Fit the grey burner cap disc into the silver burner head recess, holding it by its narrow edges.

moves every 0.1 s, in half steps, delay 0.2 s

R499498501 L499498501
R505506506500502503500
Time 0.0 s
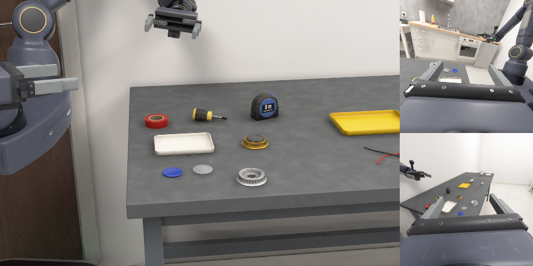C522 R442566492587507549549495413110e379495502 L483572606490507401401485509110e435511672

R517518512501506507500
R533534521500510514500 L497500500
R547546527499512520500
R558554533499516525500
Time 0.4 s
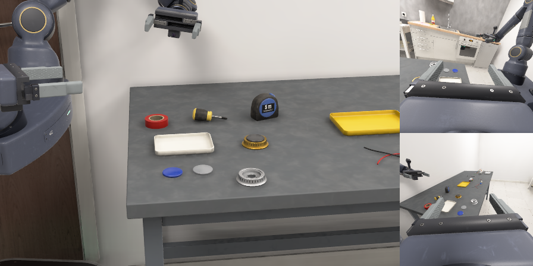C522 R446569494588511546546498411110e379495503 L483572606490507401401485509110e435511672

R562562537498518530500
R565564540496518534500
R562564540496516534460
R561560539496514534460
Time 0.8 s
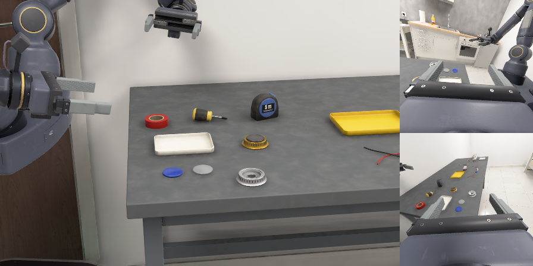C522 R459582501589529535536505407110e380495503 L483572606490507401401485509110e435511672

R560558537495512535461
R558554536492512535500
R555550536492512535500
R554548537492510535500
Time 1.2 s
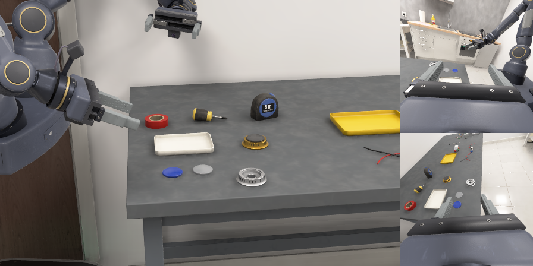C522 R472594508582551527525509404057e385497500 L483572606490507401401485509110e435511672

R552546539493510537500
R552544539492508538500
R551540540490506536500
R550534538490506536500e575530490
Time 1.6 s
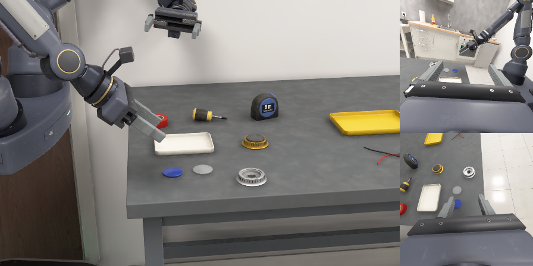C522 R483604516567572519517510402057e396501496 L483572606490507401401485509110e435511672

R547528538490506536500e578534493
R545522543492506538500
R544514541490506536500
R540514542490504536500
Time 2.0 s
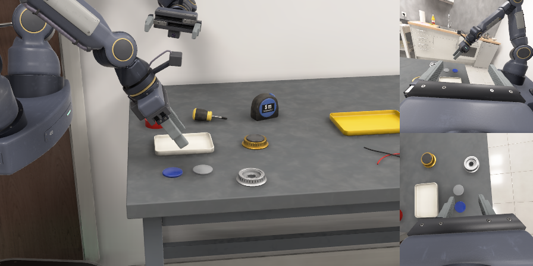C522 R494610524547588511510507401057e412507494 L483572606490507401401485509110e435511672

R533520541492504538500
R519536532492502538500
R509550519490502536500
R501556510490502534500
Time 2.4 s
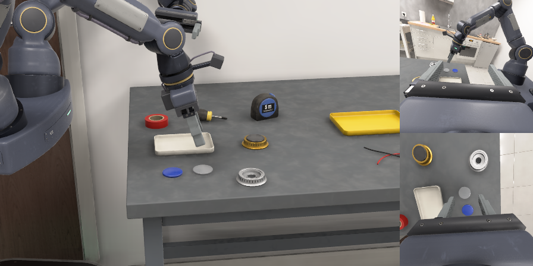C522 R501615532522597505506504400057e429517497 L483572606490507401401485509110e435511672

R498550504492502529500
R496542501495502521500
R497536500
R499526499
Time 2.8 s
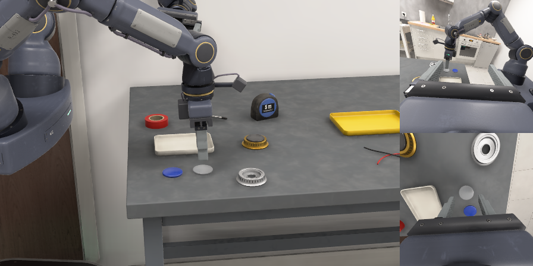C522 R501626534501600500505500400057e441527502 L483572606490507401401485509110e435511672

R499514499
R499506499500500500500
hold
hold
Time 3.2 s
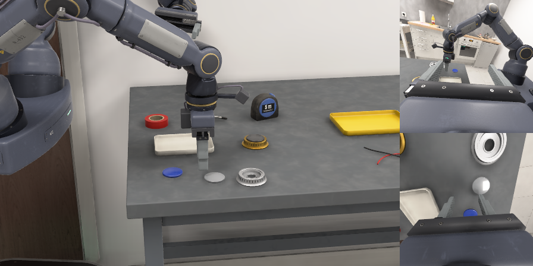C522 R501630534500600500504500400057e443529502 L483572606490507401401485509110e435511672

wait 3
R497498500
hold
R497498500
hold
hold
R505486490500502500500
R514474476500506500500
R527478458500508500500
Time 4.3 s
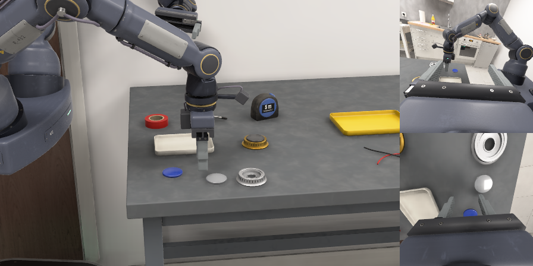C522 R501630533500600500504500400057e442529502 L483572606490507401401485509110e435511672

R534494449500510500500
R528512457500508500500
R516520474500506500500
R505518490
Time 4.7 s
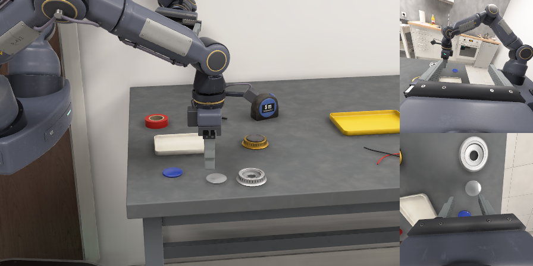C522 R507627525500600500498500400057e443532499 L483572606490507401401485509110e435511672

R502510496
hold
hold
R499500501
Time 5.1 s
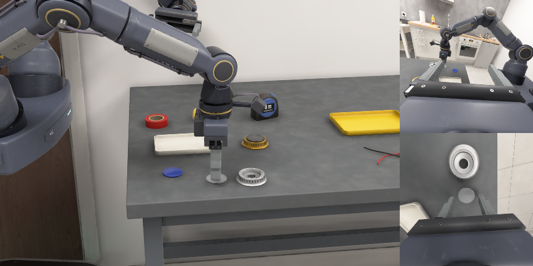C522 R509630523499600500496500400057e444534499 L483572606490507401401485509110e435511672

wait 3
R497500500
R497504500
R500508500
R500512500
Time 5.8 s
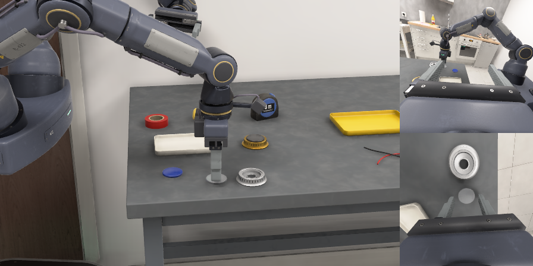C522 R509630523500600500497500400057e444534499 L483572606490507401401485509110e435511672

R500510500
R497510500
R497508500
R497508500
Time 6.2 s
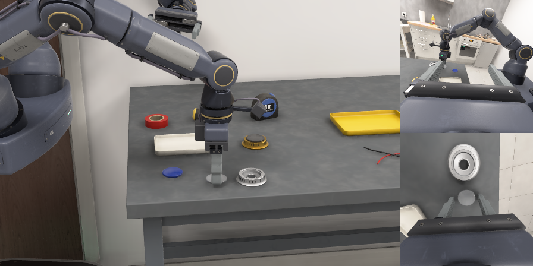C522 R509633523500600500497500400057e445535499 L483572606490507401401485509110e435511672

R499506499
R499506499
R497498500
R499498499
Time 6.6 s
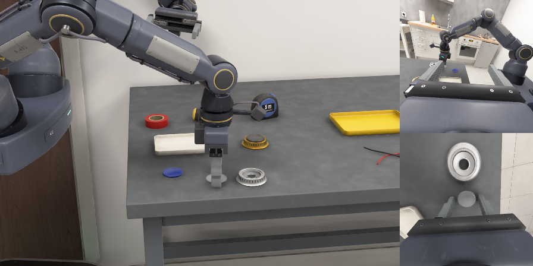C522 R509634523500600500497500400057e445536499 L482572606490507401401485509110e435511672

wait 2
R499498501
hold
R499498501500500500486
hold
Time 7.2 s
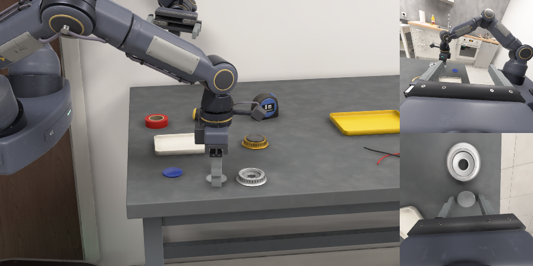C522 R509634523499600500497500400057e445536499 L483572606490507401401485509110e435511672

R499496499499500499482
hold
hold
hold
hold
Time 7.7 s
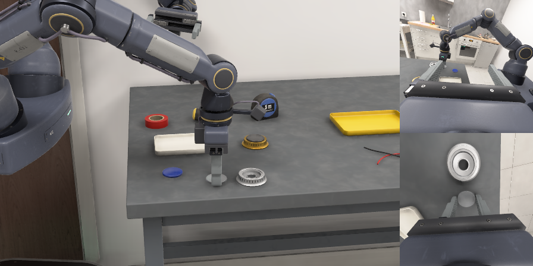C522 R509634523500600499497499400044e445536499 L483572606490507401401485509110e435511672

hold
R500486500
R503470500
R511454500500500497500
R523448501500500494500
R547448497502500493500
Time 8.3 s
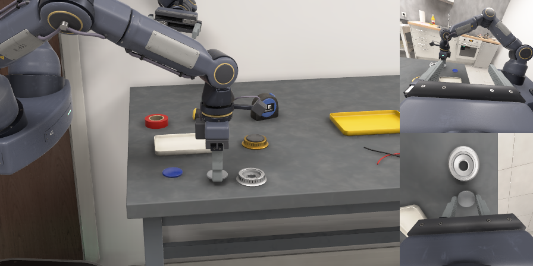C522 R510629523501600499496499400044e444534500 L483572606490507401401485509110e435511672

R564458495500498492500
R571486494499500493500
R565510497499500493500
R542526499500500494500
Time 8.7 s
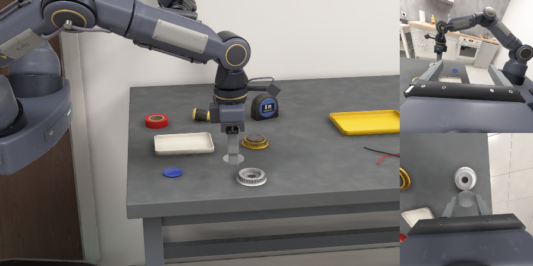C522 R522621522505600500497500400044e447536502 L483572606490507401401485509110e435511672

R523530498
R506524497500500497500
R501516499
R497508500
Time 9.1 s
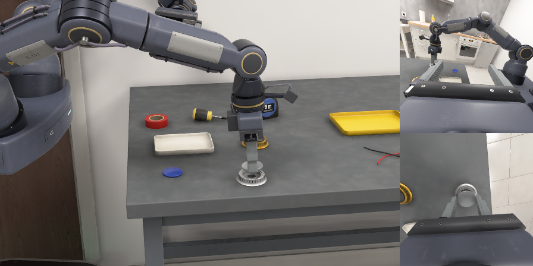C522 R528627521508600500497500400044e451542505 L483572606490507401401485509110e435511672

hold
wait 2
R499502501
R497504503
R497506503
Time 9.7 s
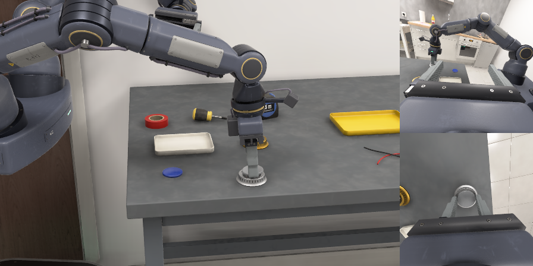C522 R528628521508600500497500400044e451543504 L483572606490507401401485509110e435511672

hold
R494502500
R493500498500500503500
R494502500500500511500
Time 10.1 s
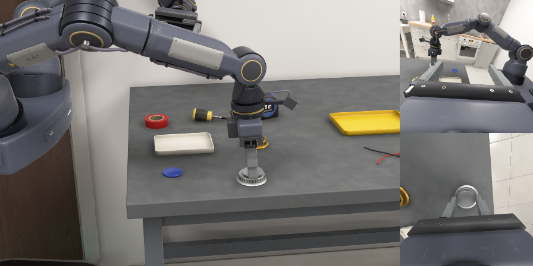C522 R528630522508600500497500400044e451543504 L483572606490507401401485509110e435511672

R497502500501500516500
R497502503500500511500
hold
hold
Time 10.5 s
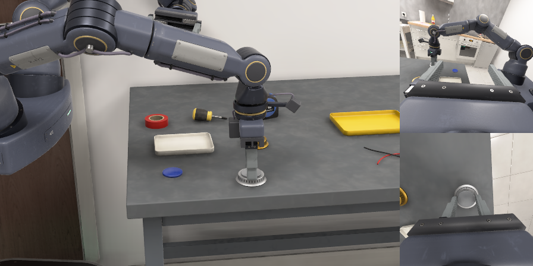C522 R527630522501600500497500400044e454547507 L483572606490507401401485509110e435511672

hold
R497500500500500500510
R497498500500500500511
hold
hold
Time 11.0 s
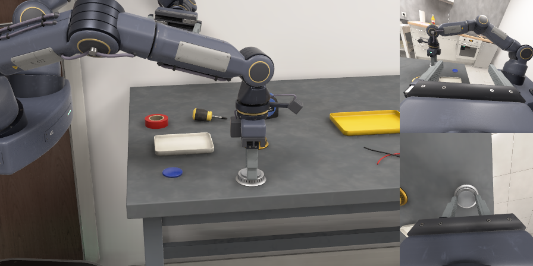C522 R527630522500600500497500400044e454547507 L483572606490507401401485509110e435511672

R499498499
R499496499500500500540
R497486500500500500540
R496470501500500500540
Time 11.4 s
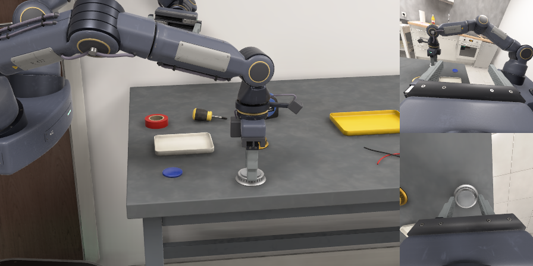C522 R527630522500600500497500400069e454547507 L483572606490507401401485509110e435511672

R492448500500500500527
R486432500
R476420501
R469418502
